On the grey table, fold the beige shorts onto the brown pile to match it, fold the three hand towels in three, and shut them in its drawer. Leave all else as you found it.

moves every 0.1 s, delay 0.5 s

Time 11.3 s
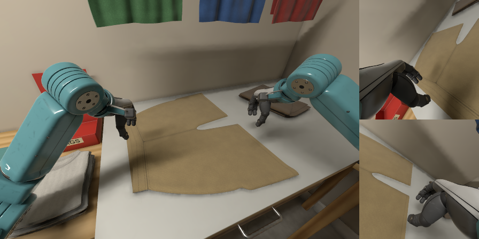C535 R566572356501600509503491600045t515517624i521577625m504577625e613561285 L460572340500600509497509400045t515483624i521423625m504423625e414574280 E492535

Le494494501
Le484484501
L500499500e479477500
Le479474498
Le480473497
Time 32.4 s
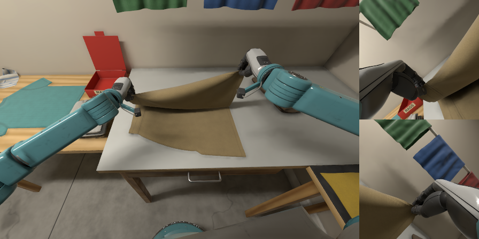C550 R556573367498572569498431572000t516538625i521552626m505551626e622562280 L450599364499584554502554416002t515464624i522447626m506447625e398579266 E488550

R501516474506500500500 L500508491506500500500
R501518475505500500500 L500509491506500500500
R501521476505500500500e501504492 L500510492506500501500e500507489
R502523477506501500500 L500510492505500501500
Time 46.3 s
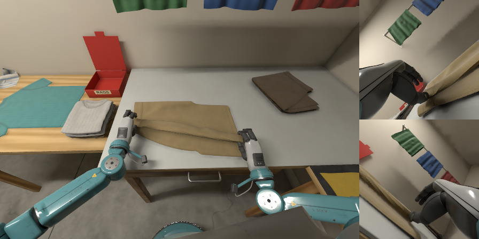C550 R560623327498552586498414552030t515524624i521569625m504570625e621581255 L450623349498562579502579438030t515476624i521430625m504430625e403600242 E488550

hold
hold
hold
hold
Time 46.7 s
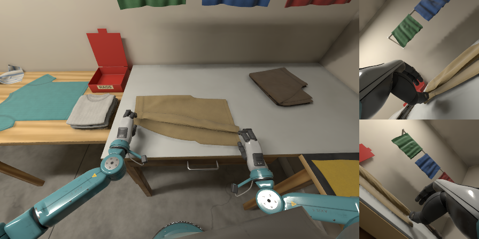C550 R560622328498551586498414551030t515524624i521569625m504570625e621581257 L450622350498561579502579439030t515476624i521430625m504430625e403600244 E488550

hold
hold
hold
hold
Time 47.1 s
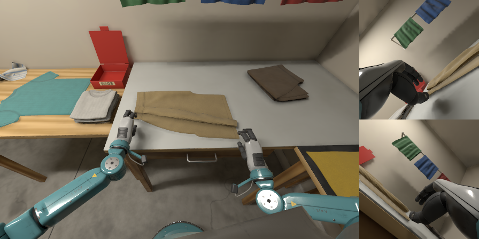C550 R560622328498551586498414551030t515524624i521569625m504570625e621581256 L450623349498561579502579439030t515476624i521430625m504430625e403600243 E488550

R499497503497500500500 L501497502498500500500
R499493508495500500500 L501493504495500500500
R498490512492500500500 L502490507493500500500
R497488514490500500500 L503488508491500500500
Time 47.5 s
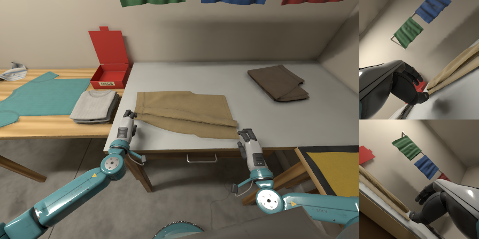C550 R560622328498551586498414551030t515524624i521569625m504570625e621581256 L450623349498561579502579439030t515476624i521430625m504430625e403600243 E488550

R495487516488500499500 L505486510489500499500
R494486518486500499500 L505486511488500499500
R494486519485500500500 L506487511487500500500
R493488518485500500500 L506488511486500500500
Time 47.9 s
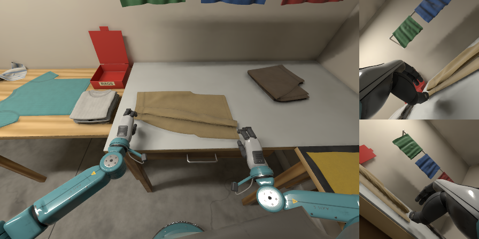C550 R559621330498556583498417556030t515524624i521569625m504570625e622578258 L451621351498565576502576435030t515476624i521430625m504430625e402598245 E488550

R493490518485500500500 L506489512486500500500
R492492517484500500500 L506492512487500500500
R492495516484500500500 L506495512486500499500
R491497516485500500500 L507497512486500499500e509482525
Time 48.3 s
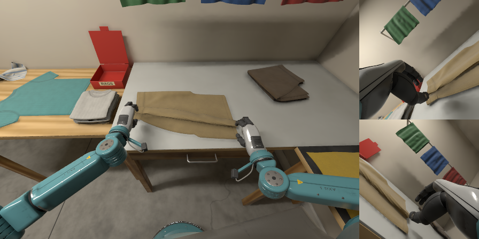C550 R557615338498572569498431572030t515524624i521569625m504570625e624573264 L453615355498578563502563422030t515476624i521430625m504430625e402593254 E488550

R490499516485500500500 L508498513486500500500
R489500516484500500500 L510500514486500500500
R487502516484500500500 L511502515486500499500
R485503516485500500500 L511503515486500499500
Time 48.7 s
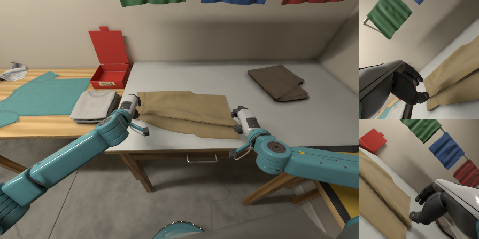C550 R554612344499585553498447585030t515524624i521569625m504570625e622572271 L455612359498588548502548412030t515476624i521430625m504430625e404586265 E488550

R485504515485500500500 L511503515486500500500
R485505514484500500500e478502526 L511504515486500500500
R487506513484500500500 L510506514487500499500
R488506512485500499500 L509507512487500500500
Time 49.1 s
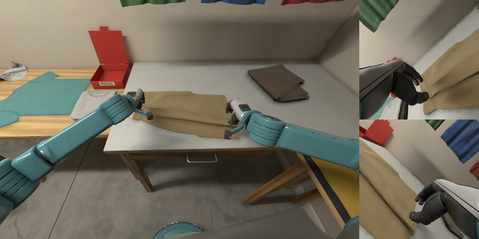C550 R549612350499595532498468595030t515524624i521569625m504570625e616575280 L459612364499596528503528404030t515476624i521430625m504430625e411579275 E488550

R491508509485500499500 L507507509486500500500
R494509507486500500500 L505509506487500500500
R497512504489500500500 L502512503490500500500e523484509
R498514502493500500500 L500514502493500500500e518487506
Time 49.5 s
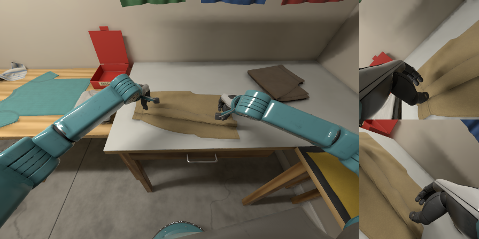C550 R542615356500600506498494600030t515524624i521569625m504570625e606576290 L464615370500600505503505400030t515476624i521430625m504430625e422572284 E488550

R499516500495500500500 L499516501495500500500e516491504
R500516500496500500500 L500517501497500500500e516494503
R501514501 L500514501498500500500e515495502
R500511501499500500500 L500509501498500500500
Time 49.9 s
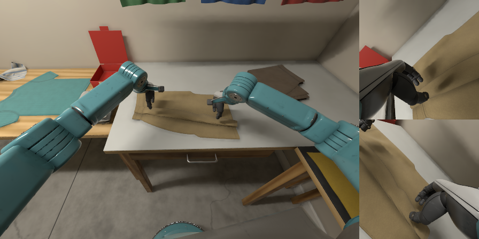C550 R539618358500599488497512599030t515524624i521569625m504570625e598577297 L467618372500599487503487401030t515476624i521430625m504430625e435565289 E488550

R500506500 L500505500
Rt500503500i500499500 L500502500
R500500500500500500500t501508499i500496500m500498500
Rt501512498i500493499m500496499
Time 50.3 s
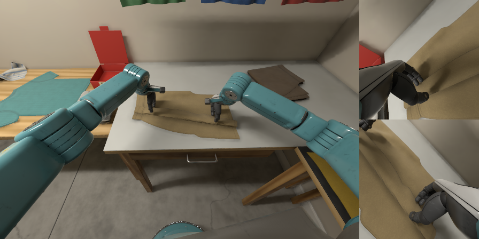C550 R539625358501598480497520598030t515524624i521569625m504570625e596579297 L466625372500598480502480402030t515476624i521430625m504430625e442562291 E488550

Rt501509498
Rt500504499i500497499
Rt499499500m500498500
R500500499t499497501i500501501m500499501
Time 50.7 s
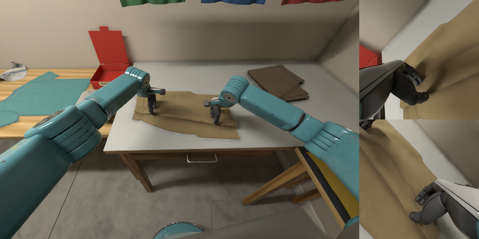C550 R539627358501598479497521598027t515527624i521568625m504569625e596579297 L466627373500598479502479402030t515476624i521430625m504430625e444561291 E488550

R501500497t499496501i500502501m500500501 L500500498
R501500495 L500500495
R500500492m500499500 L500500492e479504498
R500500489 L500500490e477503498
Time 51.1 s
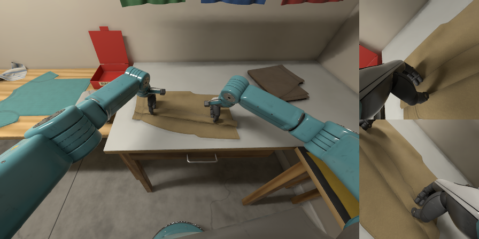C550 R539627358501598479497521598015t516534623i521563624m504566624e596579297 L466627373500598479502479402030t515476624i521430625m504430625e444561291 E488550

R500500487 L500500489e478503497
R500500486 L500501488
R500500487t500499500m500501500 L500500488
R501500487t500495501i500504501m500504501 L500500488
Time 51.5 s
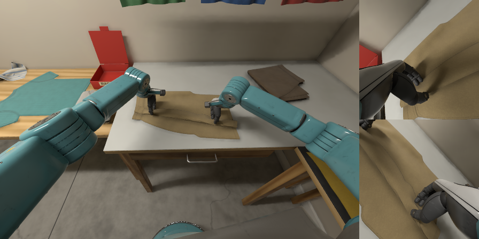C550 R539627356501598479497521598019t515531624i521565625m504565625e597579296 L467627371500598479502479402030t515476624i521430625m504430625e439563290 E488550

R501501489t500494501m500505501 L500500489
R500501491i500504500m500504500 L500500491
R500500493 L500500494
R500500495i500501499 L500501496
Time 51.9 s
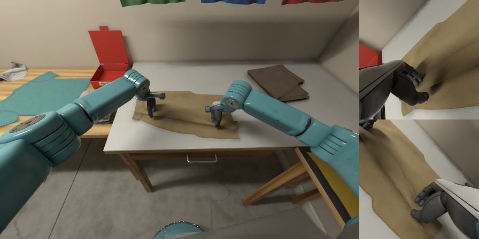C550 R539627351501598480497520598019t515530624i521565625m504565625e600580293 L466627366500598479502479402030t515476624i521430625m504430625e430564289 E488550

hold
R500501499 L500500499
Ri501500500
hold
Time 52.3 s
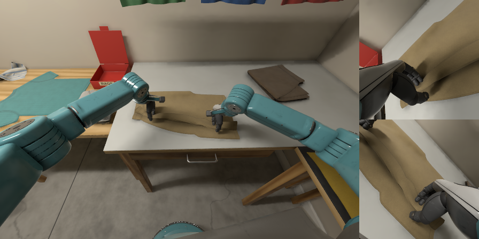C550 R540627347501598480497520598030t515525625i521569625m504570625e601580292 L467627362500598479502479402030t515476624i521430625m504430625e426566288 E488550

hold
Rm499499500
Ri500499501
R500500498 L501500499
R500500496 L501500497
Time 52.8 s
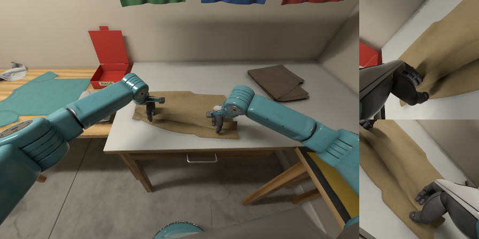C550 R540627346501598479497521598031t515524625i522570625m504570625e602580291 L467627361500598479502479402030t515476624i521430625m504430625e425566288 E488550

R501500493i499499500 L500500494
R501500491 L499500493
R500501489 L500500491
R500501488i500499499m501501500 L501501490
R500500486 L500501489
R500499486 L500500488
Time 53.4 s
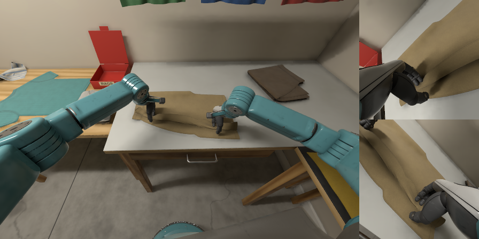C550 R540627344501598480497520598030t515524625i521570626m503569625e602580291 L467627360500598479502479402030t515476624i521430625m504430625e424566287 E488550

R501500486i500501500 L500500487
R501500486 L501500488
R500499487 L500500488
R500499488 L500499489
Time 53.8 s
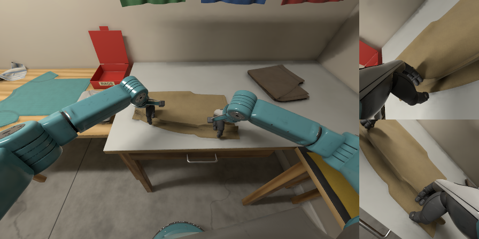C550 R540627338501598480497520598030t515524625i521568625m504569625e604580289 L467627355500598479502479402030t515476624i521430625m504430625e420567286 E488550

R500499490 L500498491
R500498491 L501498492
R500498493 L501498494
R500499495 L500499495
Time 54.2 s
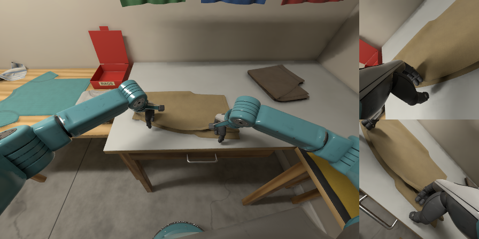C550 R540627332501598480497520598030t515524625i521569625m504570625e606580286 L467627350500598479502479402030t515476624i521430625m504430625e416569284 E488550

R500499497
L500500499
hold
hold
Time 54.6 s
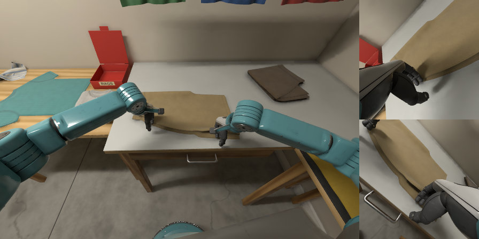C550 R540626329501598480497520598030t515524625i521569625m504570625e608580285 L467626347500598479502479402030t515476624i521430625m504430625e414569282 E488550

hold
R498495500501498500500t500497500i500504500m500503500 L498495500502501500500t500504500i500496500m500496500
R496489501503495500500t500496500m500504500 L495489499503504500500e489493498
R493484502505492501500 L492484499504506499500e484490496
R490482502505490501500 L491482499505507499500
R487484501505488501500 L489484499506508499500
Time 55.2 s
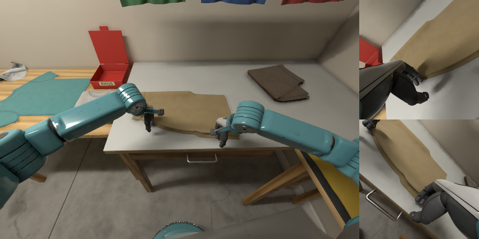C550 R540626328501598479497521598030t515524625i521569625m504570625e608580285 L467626346500598479502479402030t515476624i521430625m504430625e414569282 E488550

R484489499505486501500 L485488499506509500500
R481493498504485502500 L483492498504509499500
R479495498502484502500 L483495498502508499500
R477496497502483502500e494499508 L482497497502508499500
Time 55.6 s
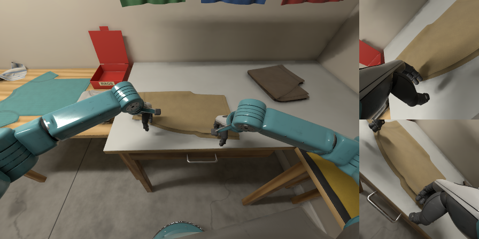C550 R537620329502599485487515598038t515521625i521573625m504573625e608578286 L464620346500599485495485401038t515479624i521426625m504426625e408566281 E488550

R475497497502484502500 L481497497502508499500
R474497496501484502500 L481497496502507499500
R473497494501483502500 L480498495502507499500
R471498493501483503500 L479498494502508499500
